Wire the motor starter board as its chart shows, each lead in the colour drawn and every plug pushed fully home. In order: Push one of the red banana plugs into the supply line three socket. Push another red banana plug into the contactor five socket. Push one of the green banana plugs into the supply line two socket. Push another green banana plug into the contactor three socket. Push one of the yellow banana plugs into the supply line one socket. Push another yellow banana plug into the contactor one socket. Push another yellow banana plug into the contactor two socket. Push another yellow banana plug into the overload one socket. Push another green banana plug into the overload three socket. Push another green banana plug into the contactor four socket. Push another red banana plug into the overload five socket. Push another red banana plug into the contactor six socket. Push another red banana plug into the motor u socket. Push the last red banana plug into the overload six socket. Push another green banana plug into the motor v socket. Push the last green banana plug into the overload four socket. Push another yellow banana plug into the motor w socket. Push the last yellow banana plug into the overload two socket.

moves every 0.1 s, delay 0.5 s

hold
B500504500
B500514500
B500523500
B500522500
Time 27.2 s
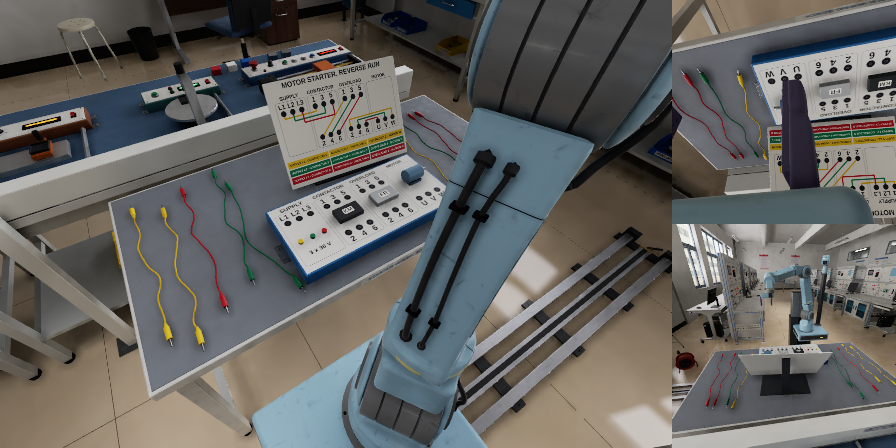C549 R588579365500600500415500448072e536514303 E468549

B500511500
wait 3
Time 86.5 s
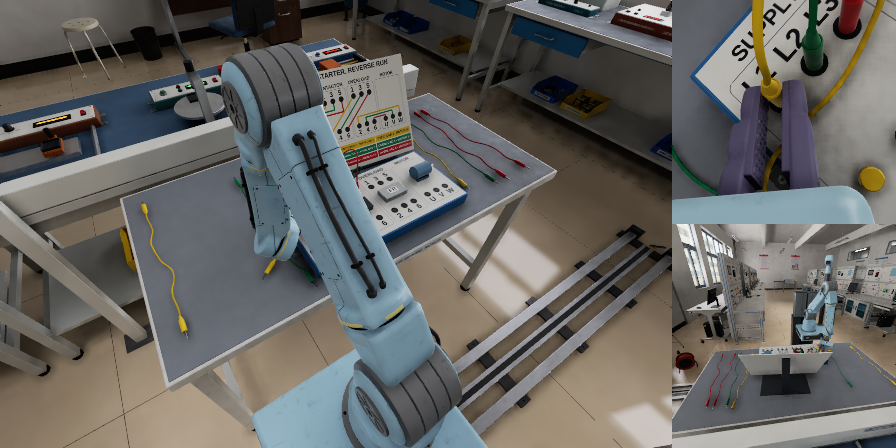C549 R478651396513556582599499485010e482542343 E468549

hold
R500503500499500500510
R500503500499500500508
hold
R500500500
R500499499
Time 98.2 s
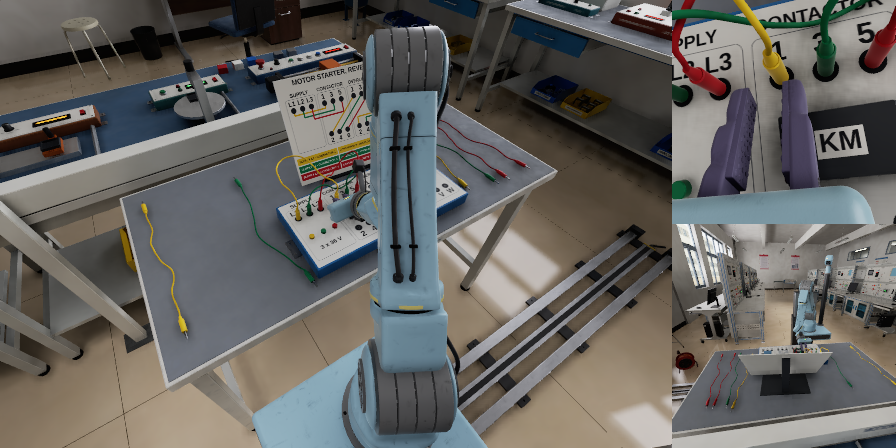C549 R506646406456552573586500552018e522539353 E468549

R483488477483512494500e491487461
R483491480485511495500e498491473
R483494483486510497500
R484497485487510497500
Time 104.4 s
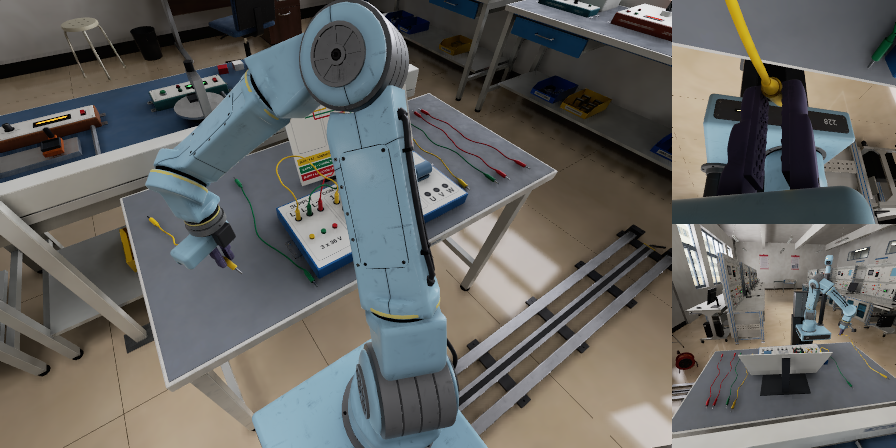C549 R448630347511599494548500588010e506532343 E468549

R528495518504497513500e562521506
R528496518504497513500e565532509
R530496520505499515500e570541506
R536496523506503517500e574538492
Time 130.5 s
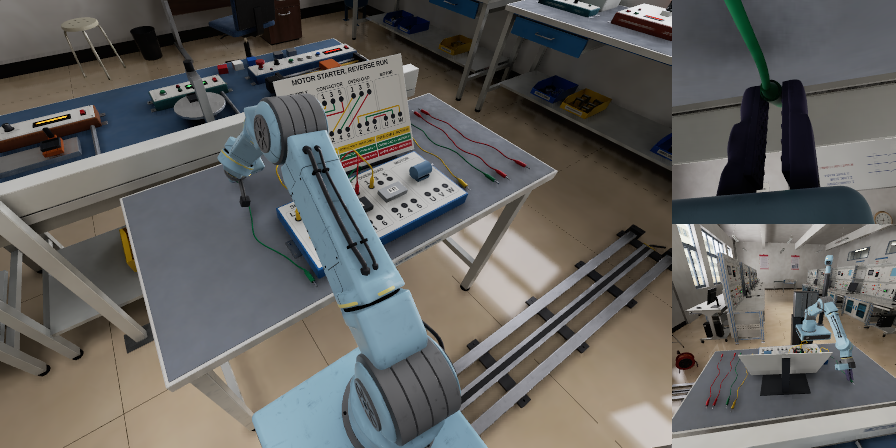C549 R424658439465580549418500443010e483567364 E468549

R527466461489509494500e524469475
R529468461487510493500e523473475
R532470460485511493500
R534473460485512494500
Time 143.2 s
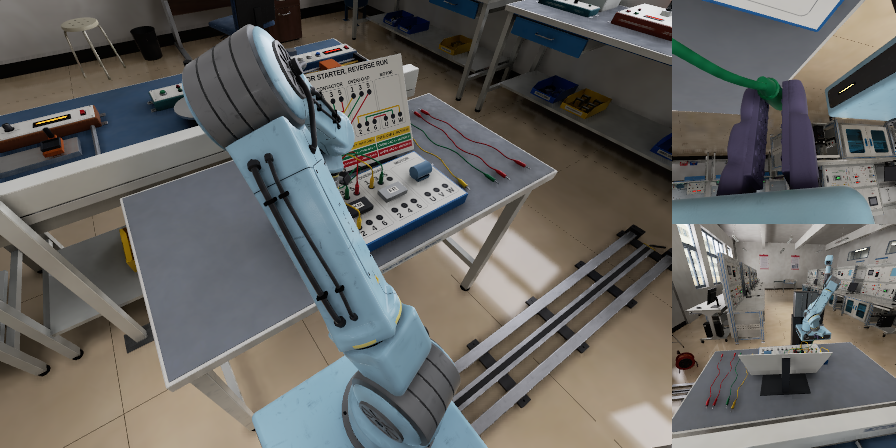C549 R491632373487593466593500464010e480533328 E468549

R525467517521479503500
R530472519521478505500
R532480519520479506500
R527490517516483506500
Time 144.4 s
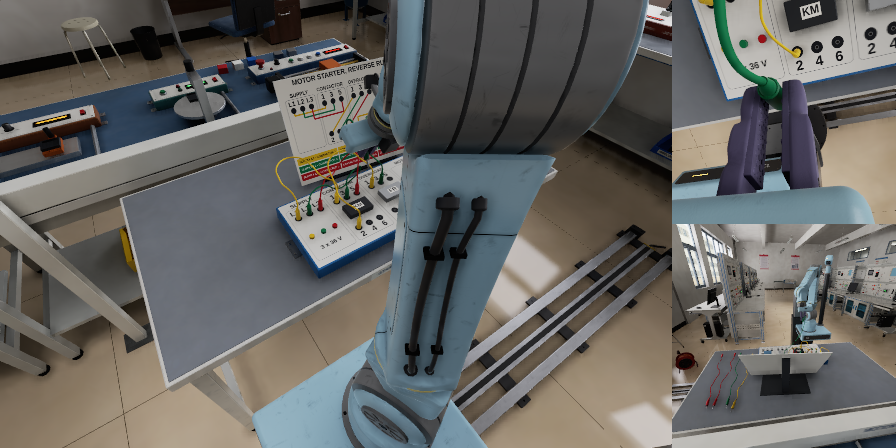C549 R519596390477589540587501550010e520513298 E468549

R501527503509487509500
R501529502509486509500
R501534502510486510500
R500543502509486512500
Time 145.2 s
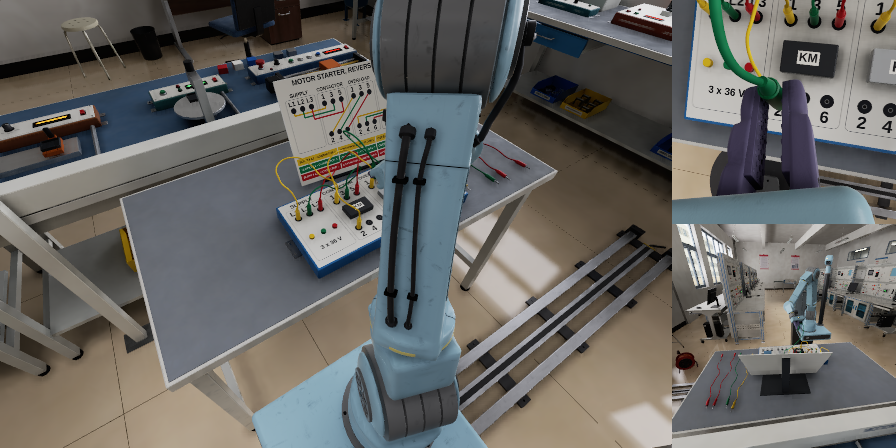C549 R524614394444569546565501576010e522519322 E468549

R500525499500499500500
R500512499
hold
hold
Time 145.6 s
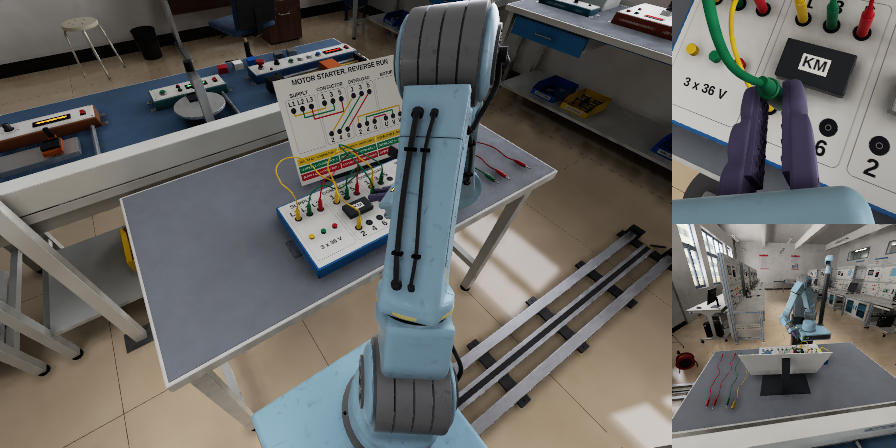C549 R524633394427554542550501587010e532534347 E468549

hold
hold
R501502501501500500500
R502505502
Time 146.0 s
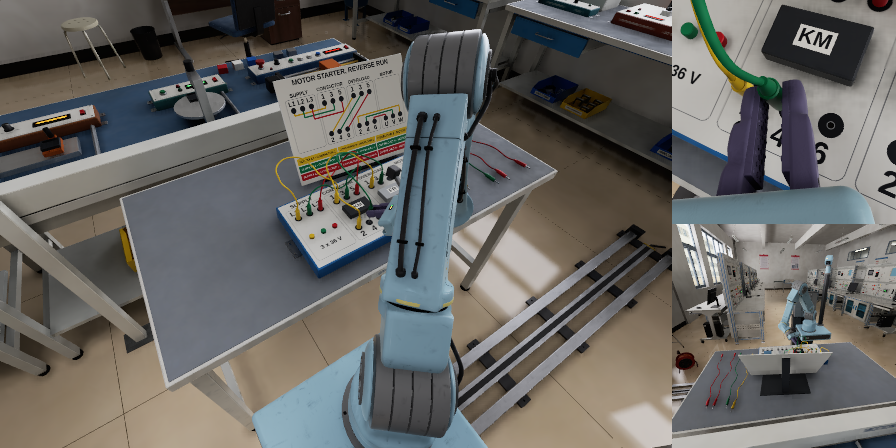C549 R523645394425552541548501588010e536543356 E468549

R501505502
R500504501
R500505500
R500506500
R500508500
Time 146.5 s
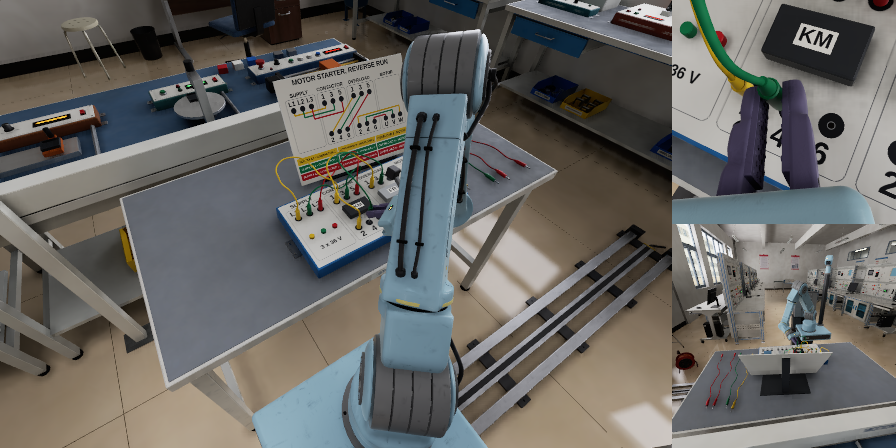C549 R524645394425552541548500588010e536543357 E468549

R501510500
R501511500
R501511500
R501510500
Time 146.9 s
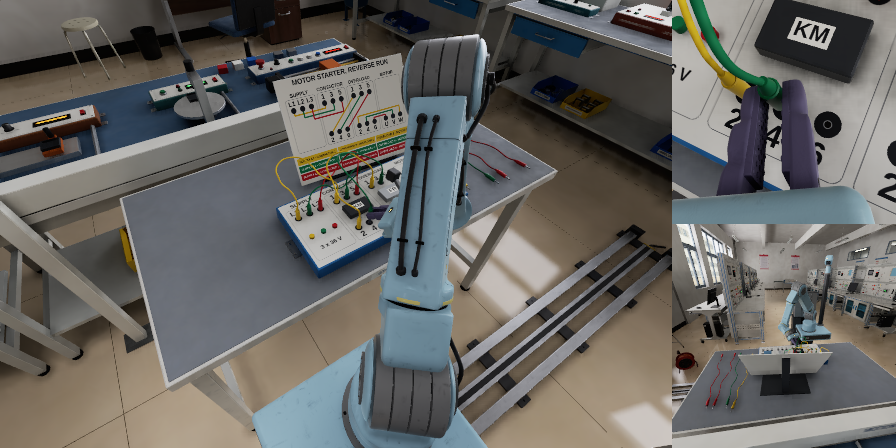C549 R524648394425552541548500588010e537545358 E468549

R500509500
R500503500
R501501500
R501501500500500499500
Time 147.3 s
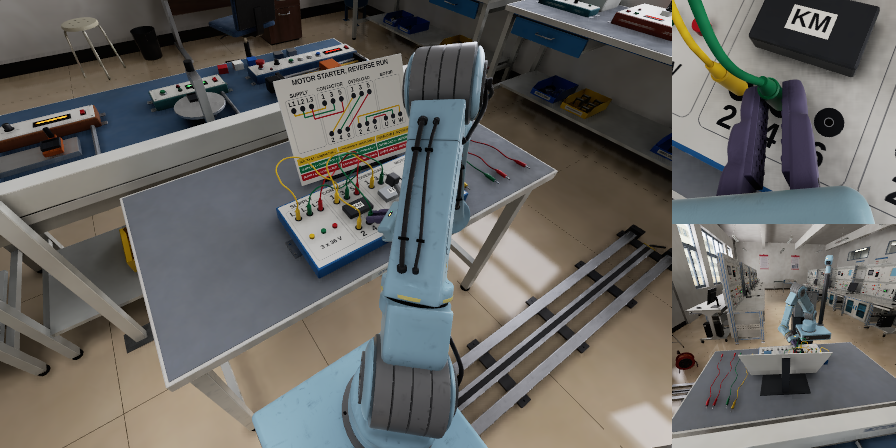C549 R524651394425551541548500588010e538548361 E468549

R501503500
hold
hold
R501503500500500499510
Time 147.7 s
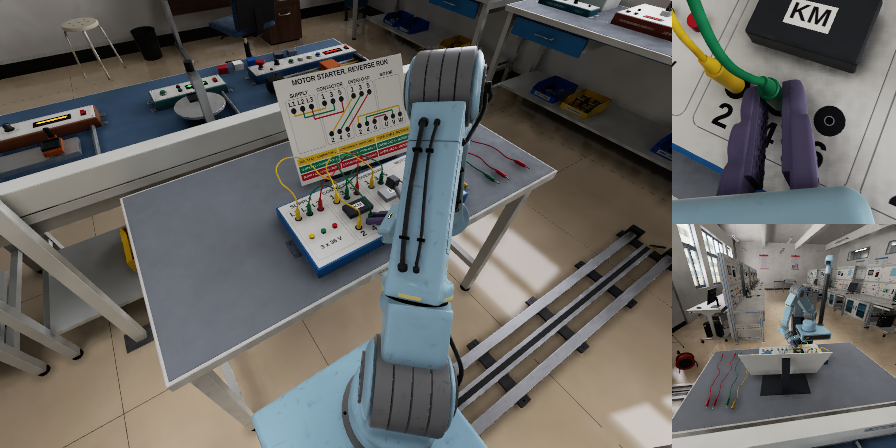C549 R524652395424551541548500588010e539549362 E468549

R501503500500500499508
hold
hold
hold
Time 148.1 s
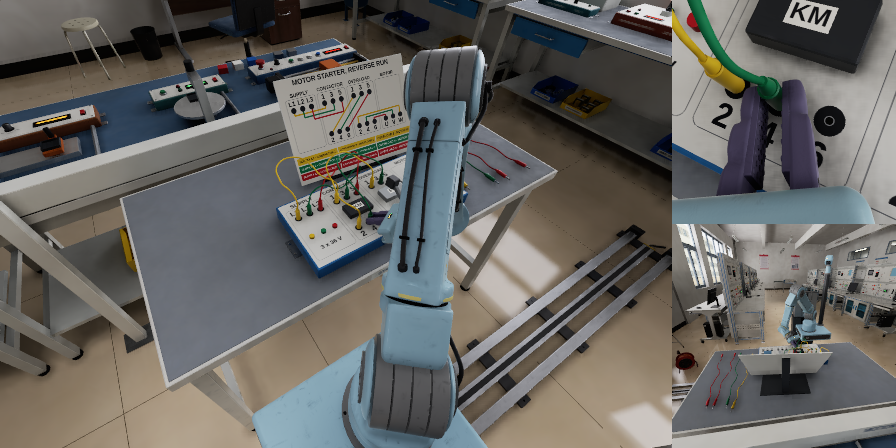C549 R524652394424551541548500588010e539549362 E468549

R502499500
R507493498
R515484494
R519472491498497498500
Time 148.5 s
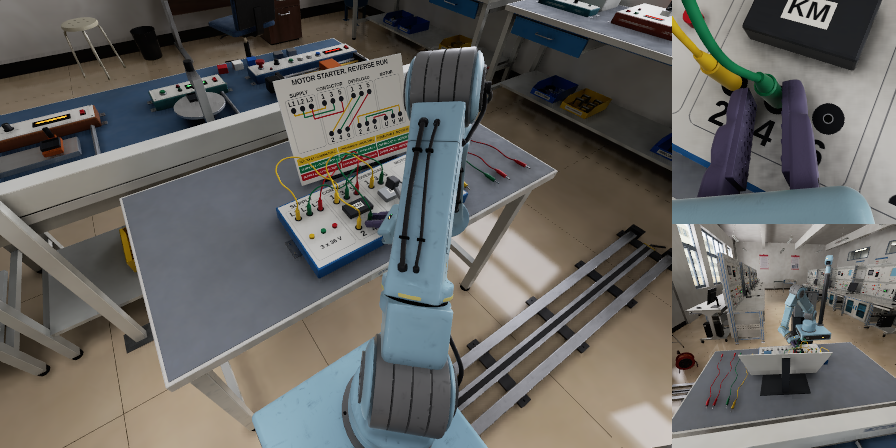C549 R524653394425551541548500588018e539549362 E468549

R520458490496492494500
R516452492496485489500
R511453494495479485500
R507457496494476482505
R504458497496475481500
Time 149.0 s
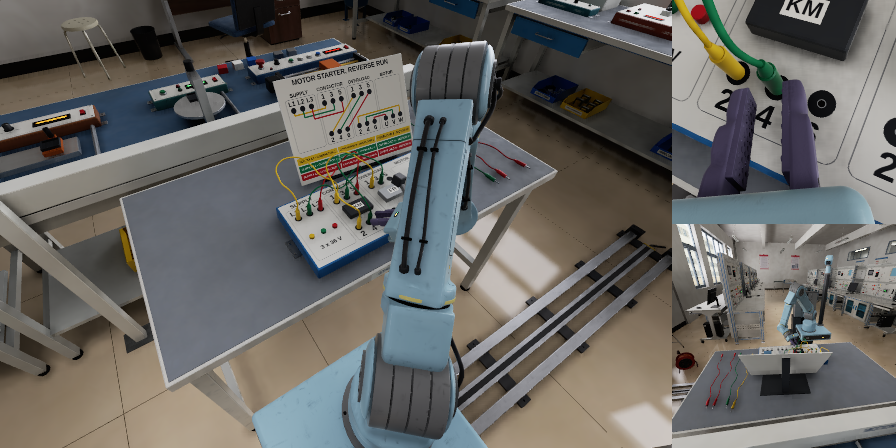C549 R528648393425552541548500588018e540547359 E468549

R503459497498475480500
R502460497499475480500
R501459496501475480500
R501459496503475481500
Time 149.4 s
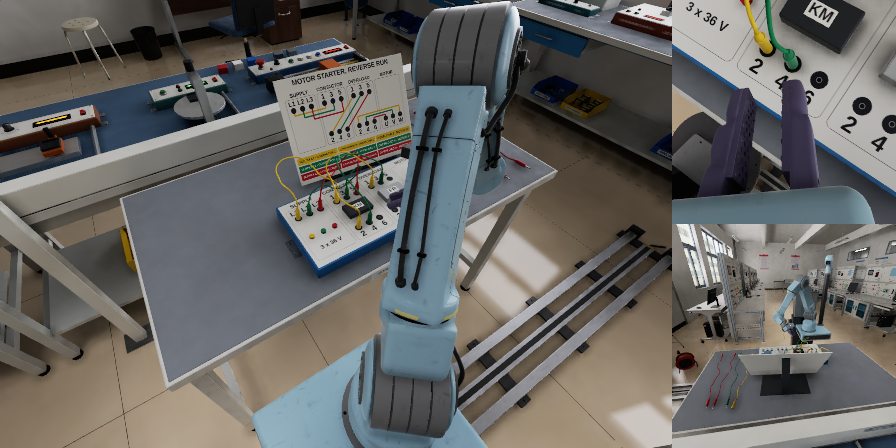C549 R535629389428567519525500597018e536532345 E468549

R501460493505475481500
R502462487507475481500
R503468478509475482500
R505477468510475484500
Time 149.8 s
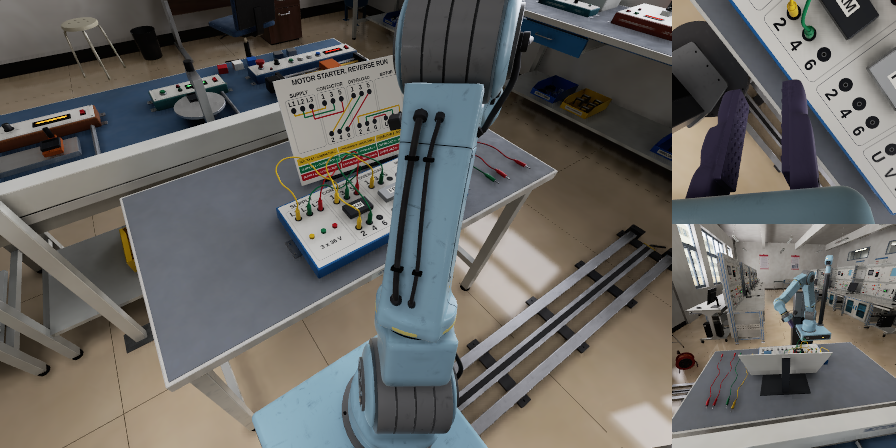C549 R536611388449586494489500599023e528524333 E468549

R506490463509478486500
R507504463508483489500
R505514471506489493500
R503519483503495497500
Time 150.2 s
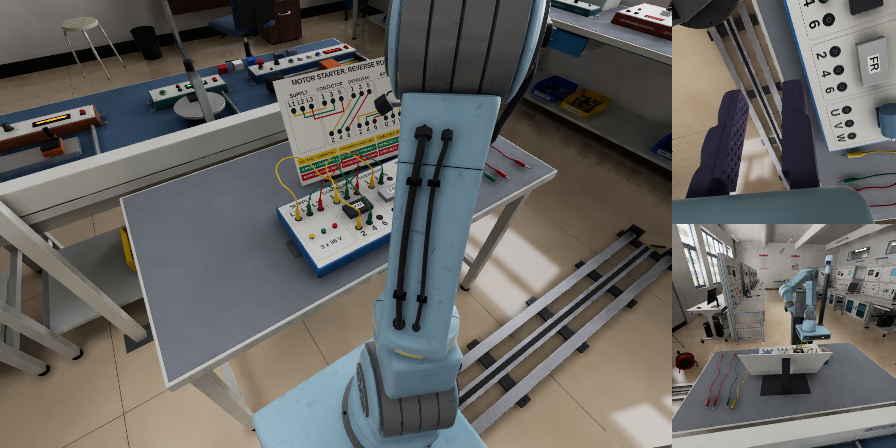C549 R537594384478597489454500589023e524518319 E468549

R501517493
R500509499
hold
hold
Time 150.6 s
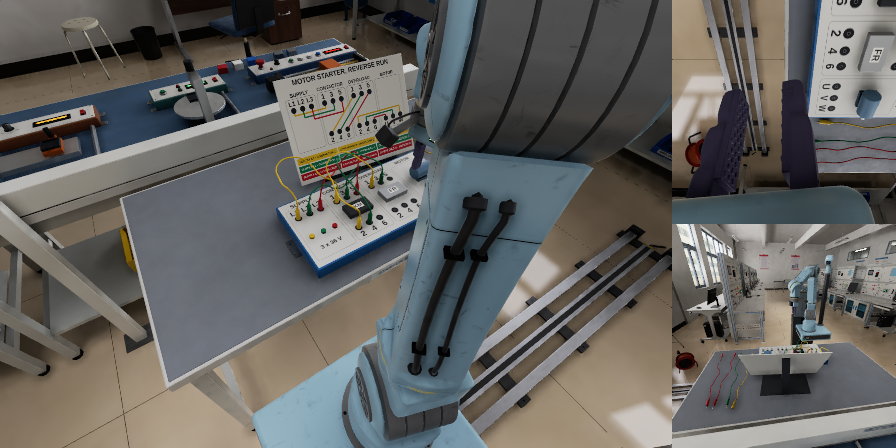C549 R540592368499600499430500571023e526512296 E468549

B500499500
B500495500
B500489500
B500482500
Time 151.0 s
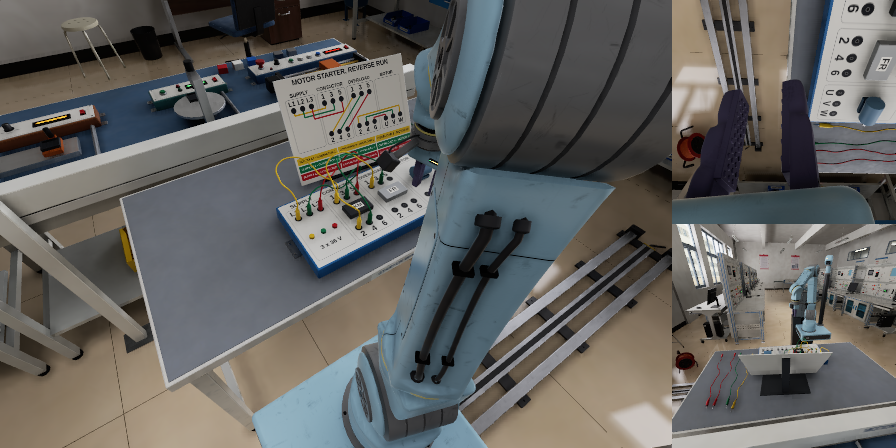C549 R540597365500600500428500569023e527512292 E468549

B500476500
B500470500
B500465500
B500460500
B500456500
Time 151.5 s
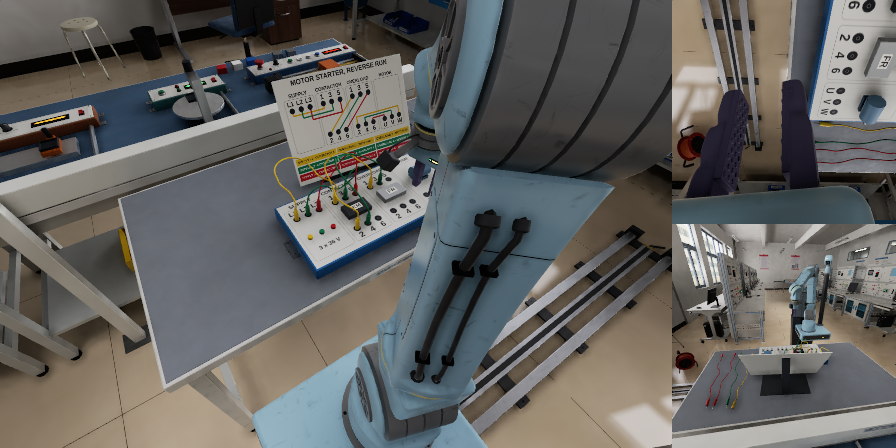C549 R540597365500600500428500569023e527512292 E468549

B500451500
B500446500
B500442500
B500439500
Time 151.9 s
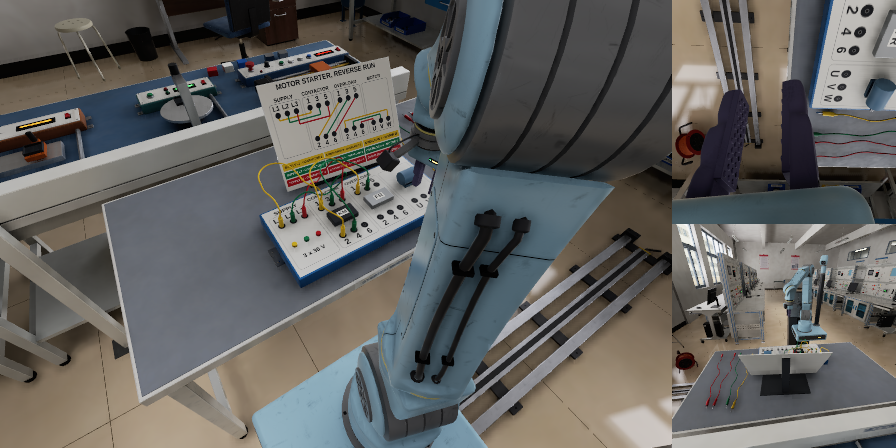C549 R540597365500600500428500569023e527512292 E468549

B500436500
B500433500
B500432500
B500430500
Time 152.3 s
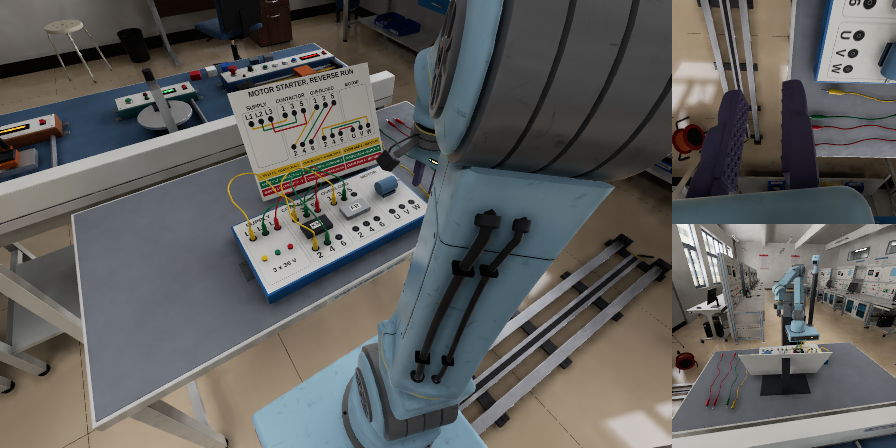C549 R540597365500600500428500569023e527512292 E468549

B500428500
B500428500
B500428499
B500428499
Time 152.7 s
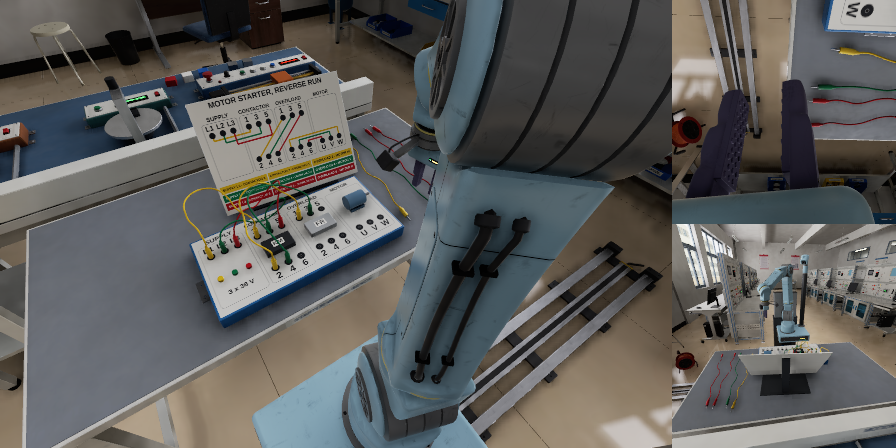C549 R540597365500600500428500569023e526512292 E468549

B500428500
B500430500
B500433500
B500436500
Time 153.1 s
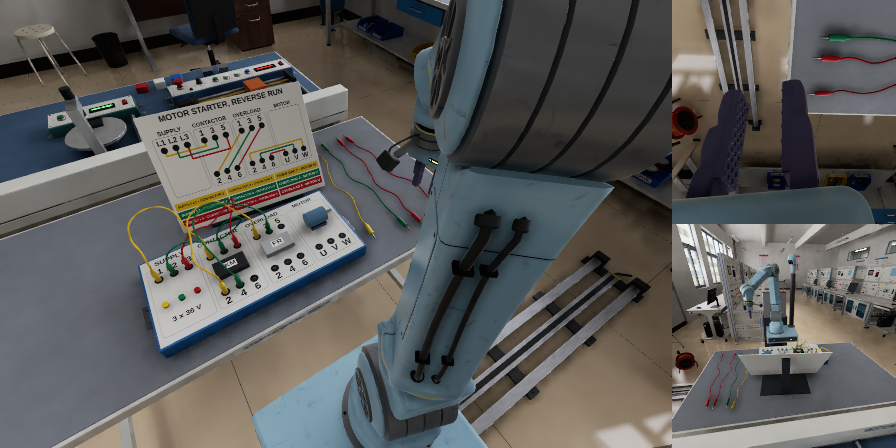C549 R540597365500600500428500569023e526512292 E468549

B500438500
B500442500
B500446500
B500451500
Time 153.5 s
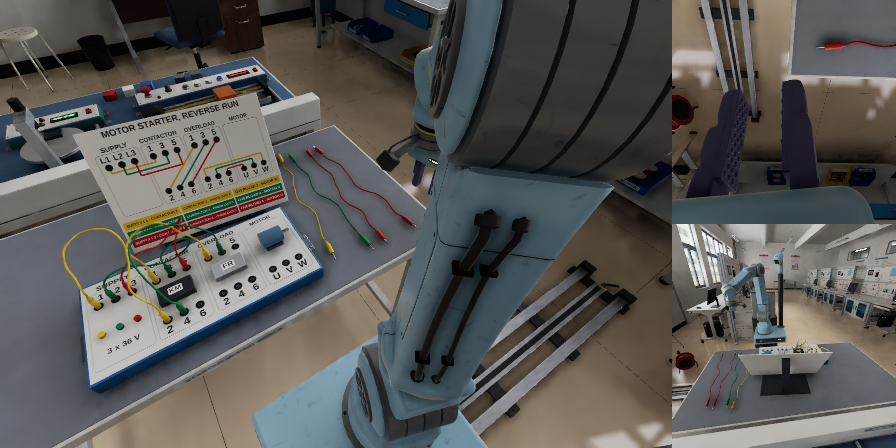C549 R540597365500600500428500569023e526512292 E468549

B500455500
B500459500
B500464500
B500470500
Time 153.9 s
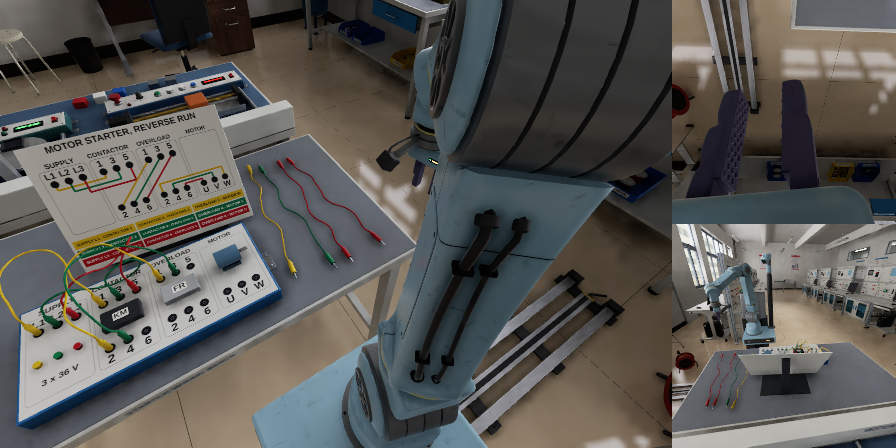C549 R540597365500600500428500569023e526512292 E468549

B500476500
B500481500
B500487500
B500493500
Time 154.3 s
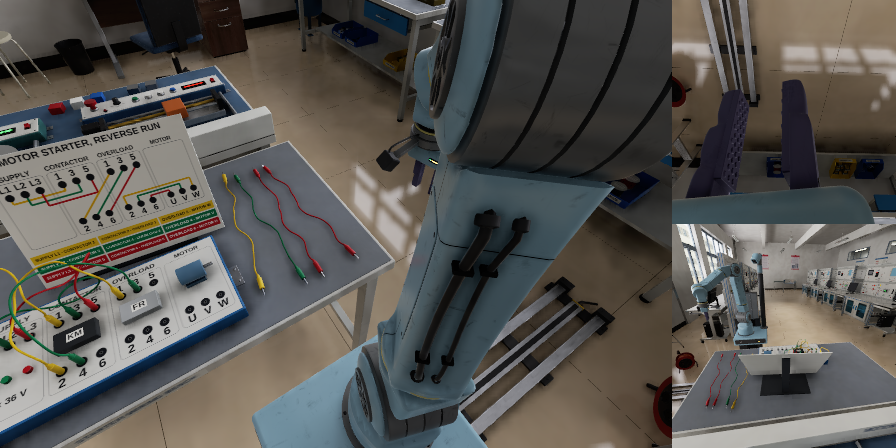C549 R540597365500600500428500569023e526512292 E468549

hold
hold
hold
hold
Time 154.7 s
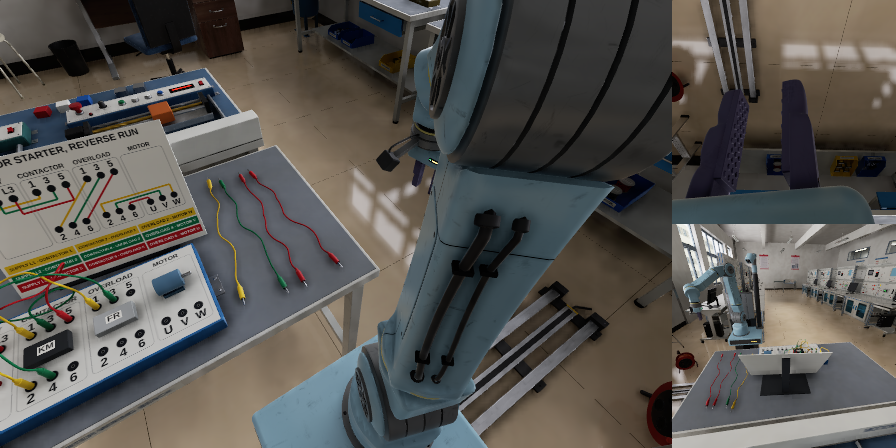C549 R540597365500600500428500569023e526512292 E468549

hold
E508500
E532501
E565501
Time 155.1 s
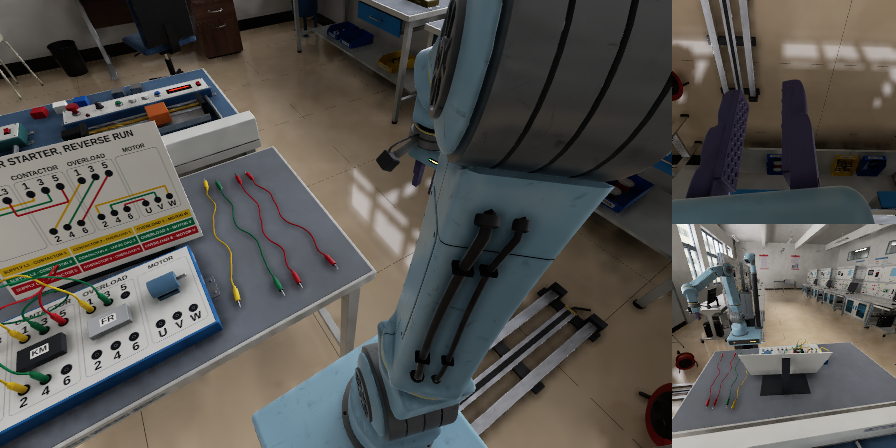C549 R540597365500600500428500569023e527512292 E468549

E597502
E615502
E615502
E595502
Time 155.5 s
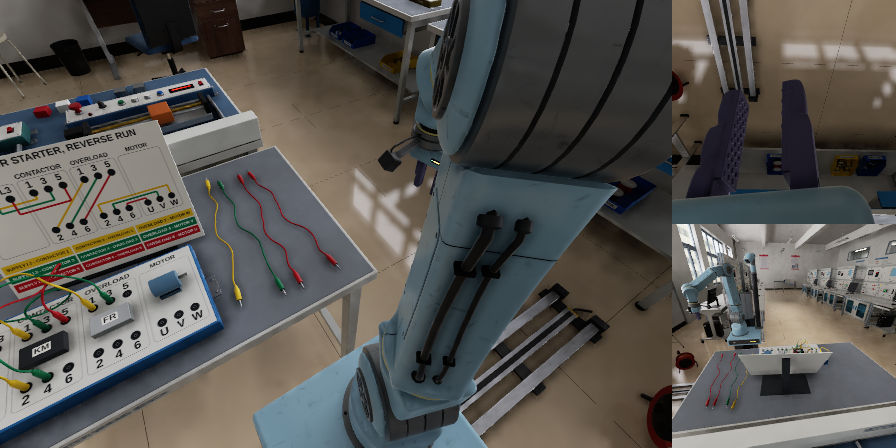C549 R543597365500600500429500570023e528512292 E469549

E561501
hold
hold
hold
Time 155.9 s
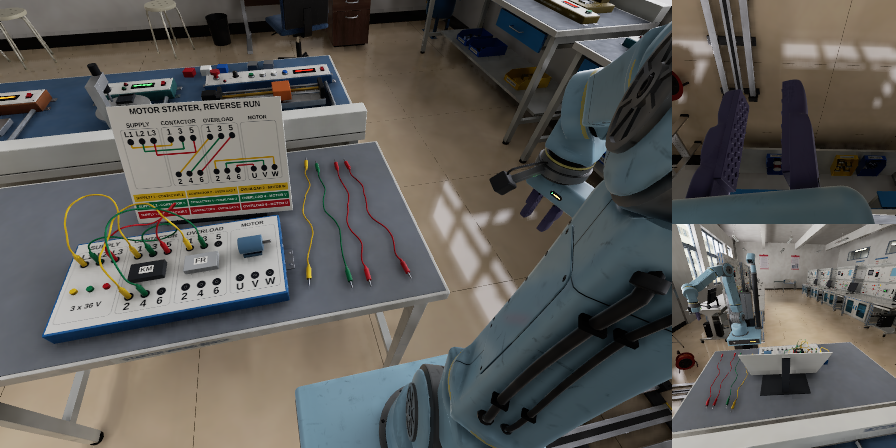C549 R590597338500600500462500593023e548512277 E492550

hold
hold
hold
R487502504
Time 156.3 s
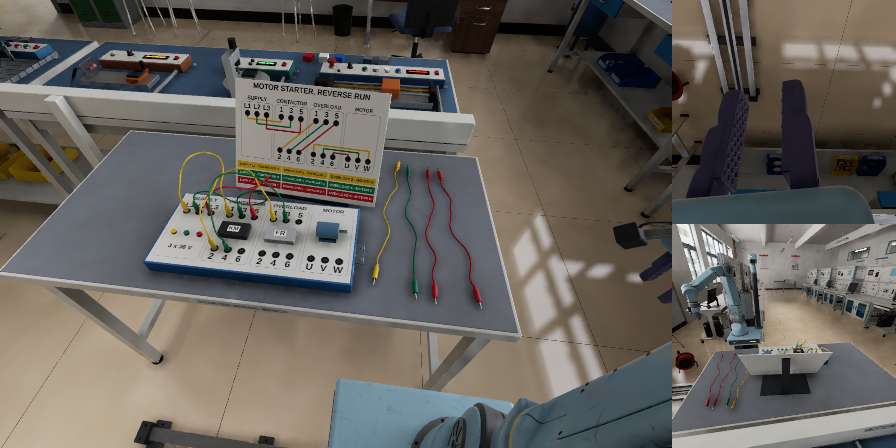C550 R615597311500600500488500599023e558512263 E508550

R472504510500500499500
R460507518501500498500
R457510525501500496500
R457512533500499494500
R461513539501498493500
R465516544501494493500
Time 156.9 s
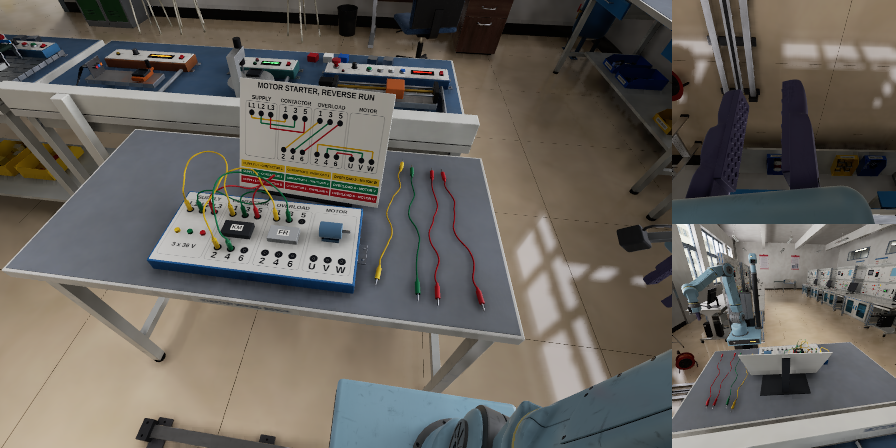C550 R613597311500600500489500599023e557512262 E508550

R470517546502490492500
R474517548502486492500
R477517550503483493500
R481518552503481493500
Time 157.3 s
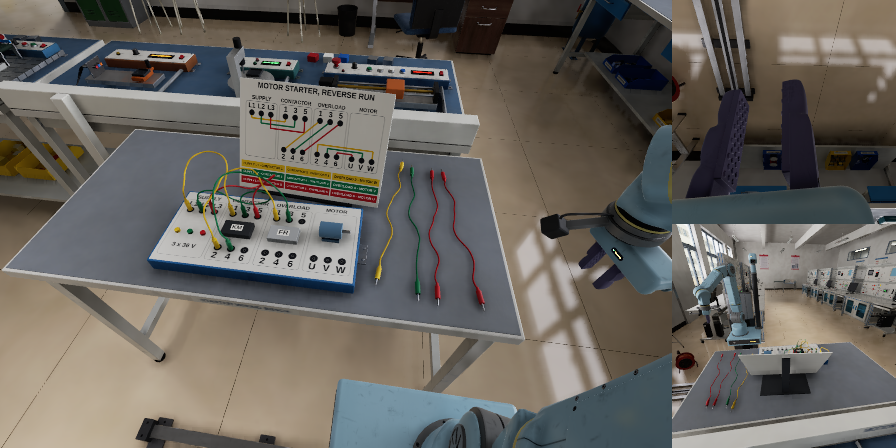C550 R596601322506600500488500599023e554511260 E508550

R485518551504480493500
R487519551504480493500
R489519552505480493500
R491520553505479494500
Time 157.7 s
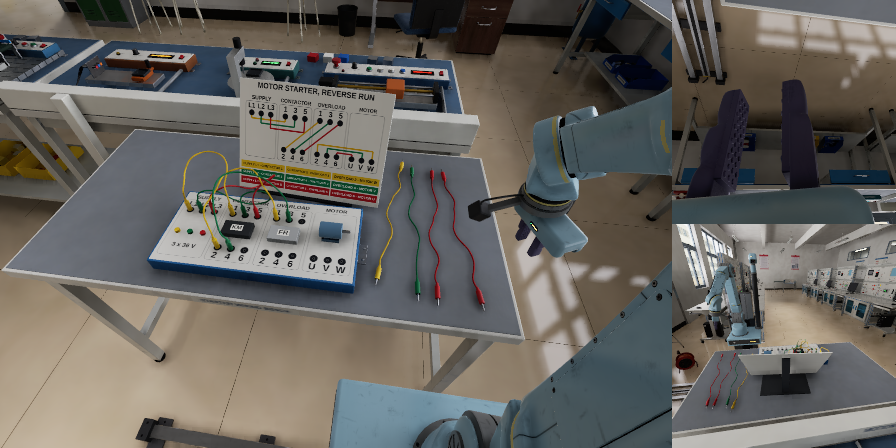C550 R582608341518598504475500597023e555513274 E508550

R493520552505479494500
R494521553504479496500
R495521552503479498500
R499523553502480499500
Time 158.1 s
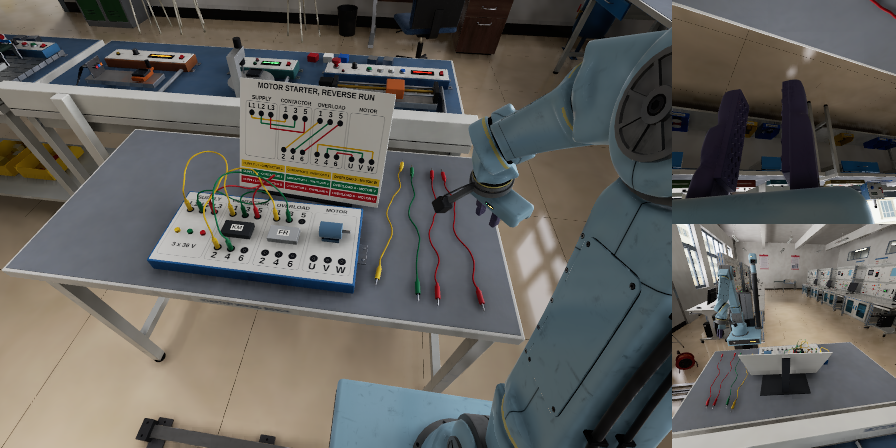C550 R574616364525596515448500585023e554517292 E508550

R500524553502480499500
R500525552501479500500
R501525550501480500500
R504527549501483500500
